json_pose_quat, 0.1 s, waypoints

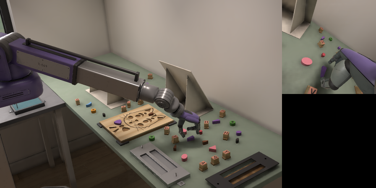R 663 -508 38, 0 0 -100, 98 -21 0, 29, tips 15 15 122, 15 81 123, 6 36 87, -8 31 78, -18 33 70. Base. Camera -75 -1682 883, 37 83 -42, 89 -44 -9
{"arm": {"position": [0.663, -0.508, 0.038], "rotation": [0.001, -0.778, -0.629, 0.000], "gripper": 0.029, "thumb": [0.015, 0.015, 0.122], "index": [0.015, 0.081, 0.123], "middle": [0.006, 0.036, 0.087], "ring": [-0.008, 0.031, 0.078], "little": [-0.018, 0.033, 0.070]}, "base": [0.000, 0.000, 0.000]}

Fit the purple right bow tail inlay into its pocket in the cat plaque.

{"arm": {"position": [0.663, -0.508, 0.019], "rotation": [0.000, -0.778, -0.628, 0.000], "thumb": [0.015, 0.014, 0.122], "index": [0.015, 0.082, 0.123], "ring": [-0.008, 0.031, 0.077]}}
